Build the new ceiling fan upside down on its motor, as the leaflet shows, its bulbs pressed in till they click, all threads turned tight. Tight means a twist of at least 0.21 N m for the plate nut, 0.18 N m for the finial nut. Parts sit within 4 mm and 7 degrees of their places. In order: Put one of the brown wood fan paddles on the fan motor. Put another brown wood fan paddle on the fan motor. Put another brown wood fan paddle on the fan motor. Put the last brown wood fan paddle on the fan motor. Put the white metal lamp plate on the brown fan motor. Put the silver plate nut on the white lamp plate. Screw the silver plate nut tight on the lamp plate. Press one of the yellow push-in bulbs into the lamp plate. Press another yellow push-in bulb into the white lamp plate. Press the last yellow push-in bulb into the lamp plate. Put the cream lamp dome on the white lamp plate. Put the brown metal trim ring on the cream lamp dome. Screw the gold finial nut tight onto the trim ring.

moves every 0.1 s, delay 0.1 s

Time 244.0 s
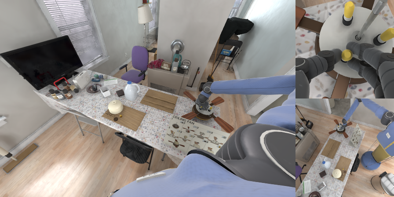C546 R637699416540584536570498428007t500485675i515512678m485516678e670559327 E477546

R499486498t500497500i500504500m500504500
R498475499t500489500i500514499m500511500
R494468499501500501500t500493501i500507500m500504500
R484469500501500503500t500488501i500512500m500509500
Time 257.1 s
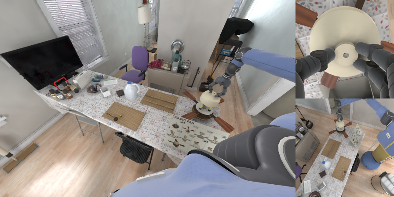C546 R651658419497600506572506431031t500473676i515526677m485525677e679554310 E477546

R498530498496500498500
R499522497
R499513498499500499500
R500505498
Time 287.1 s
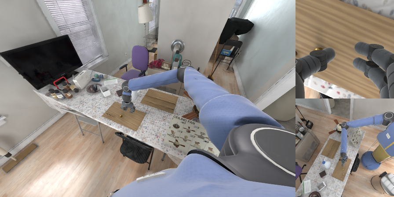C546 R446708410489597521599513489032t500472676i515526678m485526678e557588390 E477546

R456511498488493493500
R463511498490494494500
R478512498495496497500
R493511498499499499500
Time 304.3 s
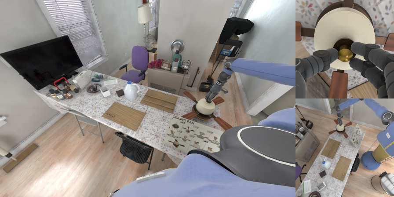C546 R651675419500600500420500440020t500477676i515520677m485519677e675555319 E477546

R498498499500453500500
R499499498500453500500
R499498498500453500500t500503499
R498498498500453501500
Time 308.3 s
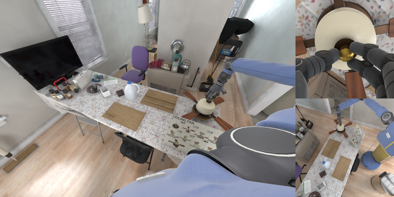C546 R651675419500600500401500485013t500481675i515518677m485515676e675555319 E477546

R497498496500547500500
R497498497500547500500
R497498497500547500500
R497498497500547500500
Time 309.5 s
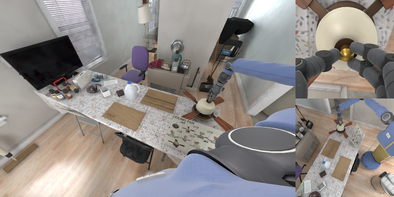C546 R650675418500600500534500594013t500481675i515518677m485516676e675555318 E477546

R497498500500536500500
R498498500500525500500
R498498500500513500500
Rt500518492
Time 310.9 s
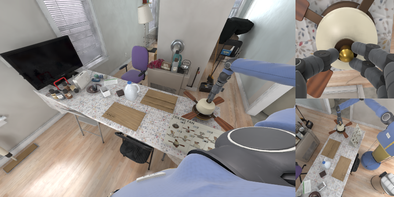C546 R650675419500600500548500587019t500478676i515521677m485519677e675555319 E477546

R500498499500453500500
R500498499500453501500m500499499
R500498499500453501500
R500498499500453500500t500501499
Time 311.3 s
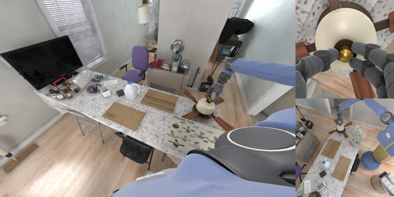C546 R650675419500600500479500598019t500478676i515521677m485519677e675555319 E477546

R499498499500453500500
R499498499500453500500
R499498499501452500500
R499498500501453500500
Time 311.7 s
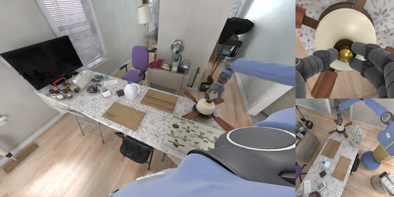C546 R651675419500600500420500560020t500477675i515521677m485518676e675555319 E477546

R499498500500453500500
R499498500500453500500t500502499
R498498499500453501500
R498498499500453501500
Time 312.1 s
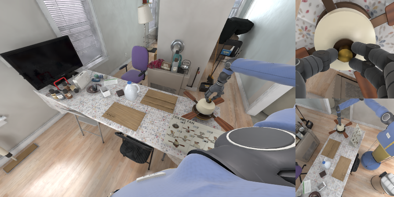C546 R651675419500600500400500501020t500477675i515521677m485518676e675555319 E477546

R498498499500453500500t500503500
R498498499500453500500
R498498498500453500500
R499498498501453500500t500503499
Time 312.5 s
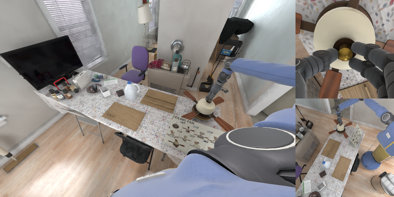C546 R650675420500600499430499429020t500478676i515521677m485518676e675556319 E477546

R499498497501453500500t500503499
R499498497500453500500
R498498498500453501500
R498498498500453501500t500503499
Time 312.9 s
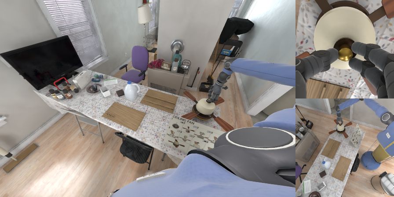C546 R650675420500600500494500400019t500478675i515521677m485518676e675556319 E477546

R499498498500452500500
R499498498500453500500
R499498498500453500500
R500498497501453500500
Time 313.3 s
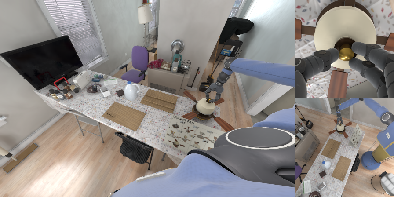C546 R650675419500600500562500421018t500479675i515521677m485518676e675556319 E477546

R500498497501454501500
R500498498500455501500t500501499
R500499498500462500500
R499499498500473500500
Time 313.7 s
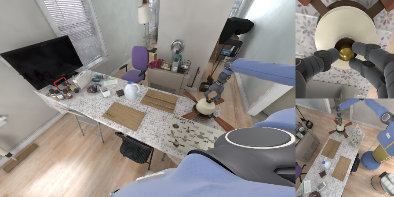C546 R650675419500600500598500480018t500479675i515521677m485518676e675555319 E477546

R499498499500484500500m500500501
R500498499500492500500t500497501i500501500m500504502
Rt500503500i500496499m500498500
Rt500508498i500492498m500494498
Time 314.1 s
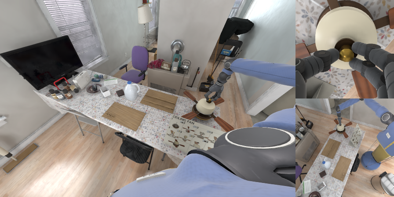C546 R650675419500600500600500508019t500479675i515521677m485519677e675555319 E477546

R499498498500501500500t500508498i500493498m500494498
Rt500507497i500494498m500495498
R499498499500506500500t500509497i500492498m500494498
R499498499500513500500t500510496i500492497m500493498
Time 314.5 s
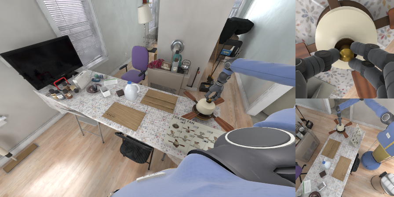C546 R650675419500600500600500508016t500480675i515519677m485518677e675555319 E477546

R499498499500524500500t500512496i500490497m500491498
R499498499500536499500i500489497
R499498499500544499500t500513495i500488496m500491497
R499498499500546500500t500515494i500487495m500489496
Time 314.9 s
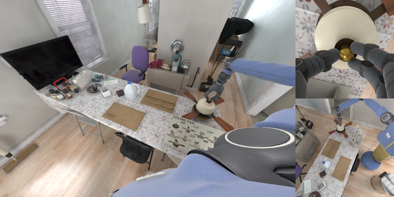C546 R650675419500600500596500473014t500481675i515519677m485516677e675556319 E477546

R500498499500547500500t500517493i500485495m500488495
R500498498500547499500t500518492m500487495
R500498498500547499500
R499498498500548500500
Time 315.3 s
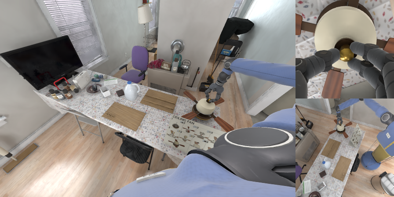C546 R650675419500600500562500422014t500481675i515518677m485516677e675556319 E477546

R499498498500548500500
R499498498500547499500
R499498497500547499500
R499498497500547500500
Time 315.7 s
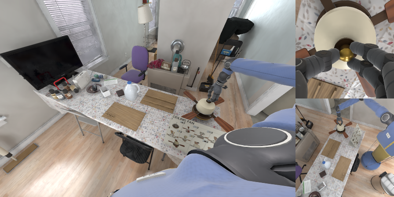C546 R650675420500600500486500401013t500481675i515518677m485515677e675556319 E477546

R499498497500547500500
R499498497500547500500i500486494m500489496
R499498497500548500500
R498498497500548500500
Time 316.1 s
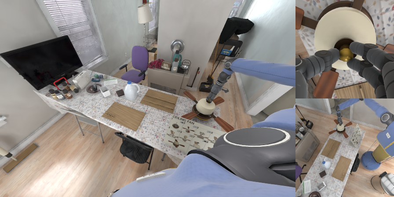C546 R650675420500600500424500435013t500481675i515517677m485515677e675556319 E477546

R498498497500547500500
R498498497500547500500
R498498497499547500500
R497498497499547500500
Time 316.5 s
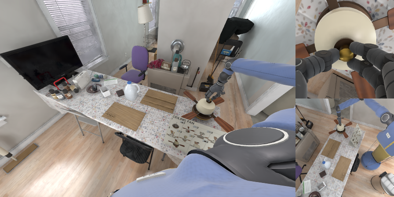C546 R651675419500600500400500501013t500481675i515517677m485515677e675555318 E477546

R497498497500548500500
R497498497500548500500
R497498497500547500500
R497498498500547500500
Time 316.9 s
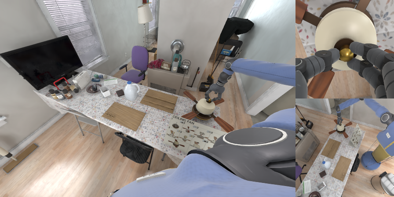C546 R651675419500600500426500567013t500481675i515517677m485515677e675555318 E477546

R497498498500547500500
R497498498500547500500
R497498499500547500500
R497498499500547500500
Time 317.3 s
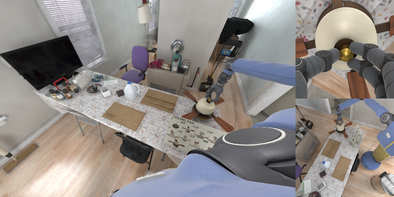C546 R651676419500600500489500599013t500481675i515518677m485515677e675555318 E477546

R497498499500547500500
R497498499500545500500
R497498499500541500500
R498498499500531500500
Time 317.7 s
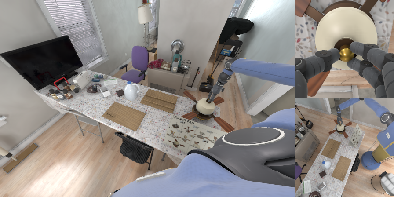C546 R650676419500600500556500583013t500481675i515518677m485515677e675555318 E477546

R498498499500520500500
R498498499500510500500
hold
hold
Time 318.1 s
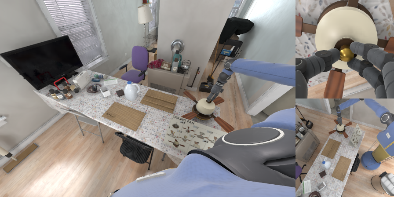C546 R650676419500600500581500559013t500481675i515518677m485516677e675555318 E477546

Rt500512495i500490496m500493497
R499498499500497500500t500503499i500498499m500498499
R499498499500491500500t500499500i500501500m500501500
R499498499500483500500t500498500i500502500m500502500
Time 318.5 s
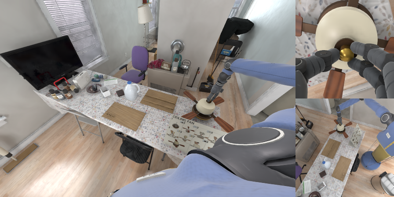C546 R650676419500600500579500562015t500480675i515519677m485516677e675555319 E477546

R500499499500472501500t500498500m500502500
R500499499500461501500
R500498499501456500500
R499497499501455500500
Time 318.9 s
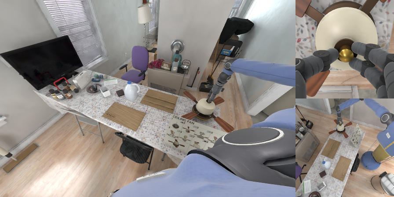C546 R650676419500600500549500587019t500478675i515521678m485519677e675555319 E477546

R500497499500454500500
R500498499500454500500
R500499499500454500500
R500498499500454500500t500501499
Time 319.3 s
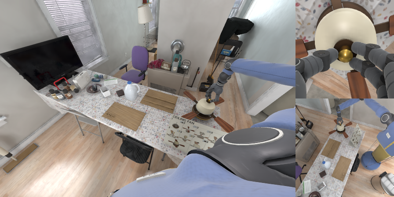C546 R650676419500600500473500596020t500477676i515521677m485519677e675555319 E477546

R499498499500454501500
R499498499500454501500
R499498500500453500500
R499498500500453500500
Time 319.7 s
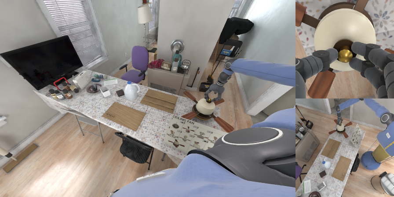C546 R650676419499600500423500563020t500477675i515521677m485519677e675555319 E477546

R499498499501454500500
R499498499501454500500t500503500
R499498499500454500500
R498498499500454500500t500503499
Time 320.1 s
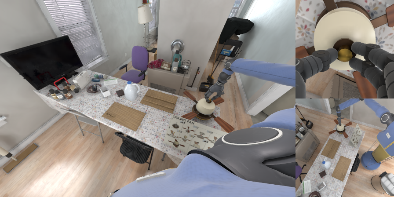C546 R650676419500600500401500489021t500477675i515521677m485519677e675556319 E477546

R498498499500454500500
R498498498500454500500
R498498498500454501500
R498498498500454501500t500503499
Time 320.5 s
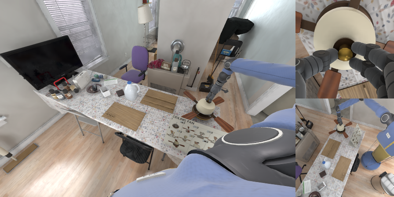C546 R650676420500600500431500427020t500477675i515521677m485519677e675556319 E477546

R499498498500454500500
R499498497500453500500
R499498497500453500500
R499498498501453500500
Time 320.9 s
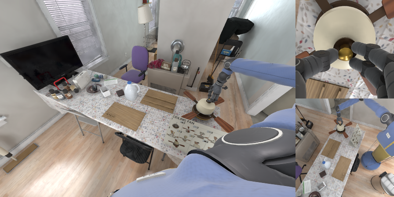C546 R650676419500600499495499400019t500478675i515521677m485519677e675557319 E477546

R499498498501454501500
R499498497500458501500
R499498498500468500500
R499498498500479500500
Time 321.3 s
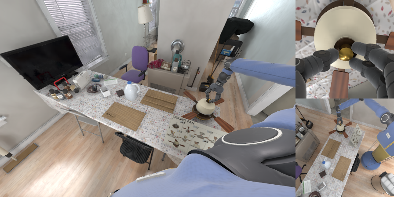C546 R650676419500600500557500418019t500479675i515521678m485519677e675556319 E477546

R499498498500489500500
R500498498500495500500t500497502i500501501m500497501
Rt500496502
Ri500501500m500496500
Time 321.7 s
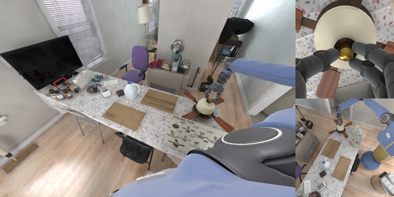C546 R650676419500600500569500428020t500477676i515522678m485518678e675556319 E477546

R499498499500501500500t500500501i500499500m500499500
R499498499500503500500t500515495i500488496m500490496
R499498499501509500500t500527488i500479492m500481491
R499498499501518500500t500532483i500474489m500475488
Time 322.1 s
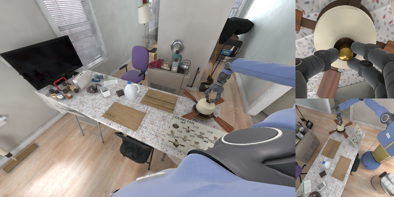C546 R650676419500600500566500425014t500480676i515519677m485514677e675556319 E477546

R500498499500530499500t500525487i500479491m500481491
R500497499500540499500t500526487i500477491m500482492
R500497499500544500500t500528486i500476490m500481491
R500497499500545500500t500530484i500474489m500479490
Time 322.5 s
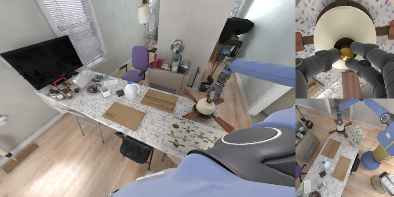C546 R650676419500600500523500403012t500481675i515518677m485512676e675556319 E477546

R500497498500546500500
R500497498500547499500
R500497497500547499500
R500497497500547500500
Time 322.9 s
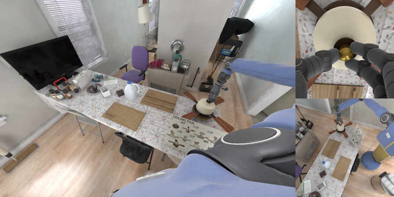C546 R650676420500600500455500411011t500481675i515518677m485511676e675557319 E477546

R500497497500547500500
R500497496500547499500
R499497496500546499500
R499497496500546500500
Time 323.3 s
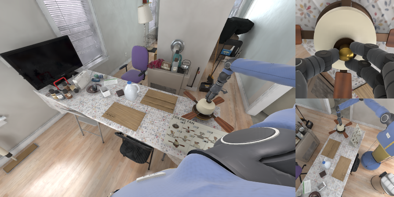C546 R650676420500600500407500462011t500481675i515518677m485511676e675556319 E477546

R498497496500546500500
R498497496500546499500
R498497496500546499500
R497497496500547500500
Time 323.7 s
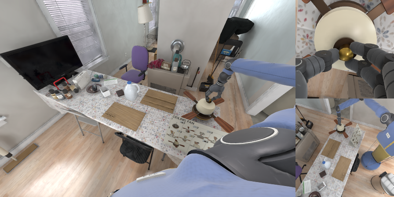C546 R651676419500600500405500531011t500481675i515518677m485511676e675555318 E477546

R497497496500546500500
R497497496499546500500
R496497497499546500500
R496497497500546500500
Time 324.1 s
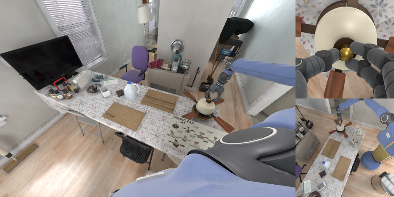C546 R651676419500600500448500585011t500481675i515518677m485511676e675555318 E477546

R496497497500545500500
R496497498500538500500
R496497498500528500500
R496497499500517500500i500474488m500480491
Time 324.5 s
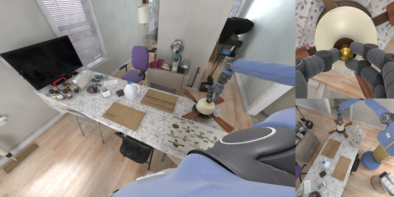C546 R651676419500600501501499600011t500481675i515518677m485511676e675554318 E477546

hold
R496497499499502500500
hold
hold
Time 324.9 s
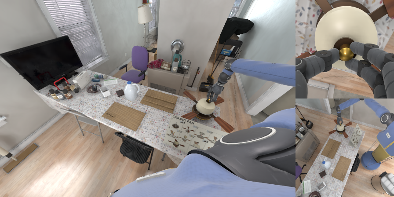C546 R651676419501600500516500599011t500481675i515518677m485511676e675555318 E477546

hold
R496497499500505501500
R496497499500511501500
R496497499500519500500
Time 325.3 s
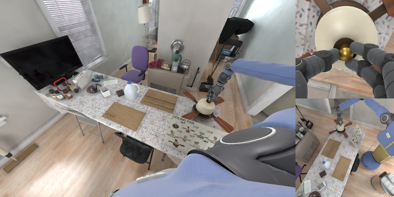C546 R651676419500600500521500598011t500481675i515518677m485511676e675555318 E477546

R496497499500524500500
R496497499500521500500
R497498500500515500500
R497498500500509501500
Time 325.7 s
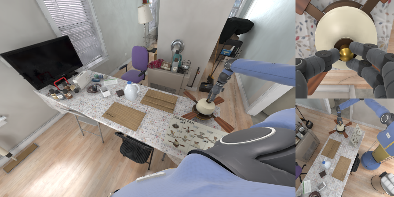C546 R650676419501600500548499588011t500481675i515517677m485513677e675555318 E477546

Ri500476488m500477489
R498498499
hold
Rt500523489i500482492m500482492
Rt500508497i500494498m500493498
Rt500499500i500501500m500501500
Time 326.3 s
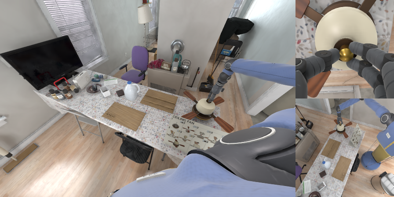C546 R650676419500600500552500585012t500481675i515516677m485514677e675555318 E477546

Rt500498500i500502500m500502500
Rt500497500i500503500m500503500
Rt500497500i500503500m500503500
hold
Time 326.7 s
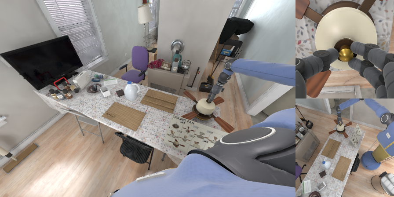C546 R650676419500600500553500585019t500477675i515520677m485518678e675555318 E477546

Rt500500499
Rt500501500
R499496499
R499494499t500499501i500503500m500506500
R499490498t500497501i500504500m500508500
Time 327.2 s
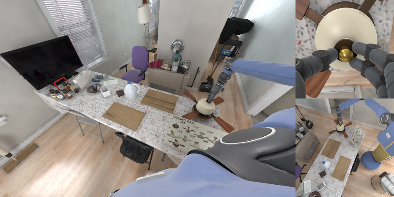C546 R650675419500600500553500585022t500477675i515521678m485520678e675555318 E477546

R500486498
R500476498t500497500m500502500
R499468497501498500500t500495500i500505500m500503500
R499466492505493499500t500487500i500513500m500511500e508473483
